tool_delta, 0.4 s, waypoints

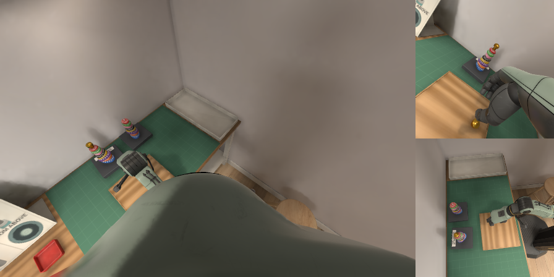R -364 714 263, 0 100 0, -79 0 61, 38, tips 19 28 149, 30 85 150, 8 85 150, -13 49 79. Base. Camera 871, 0 84 54, 100 0 0

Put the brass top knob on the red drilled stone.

R497498584500500500501t500500500i500501500m500500500r500500500 B500500500
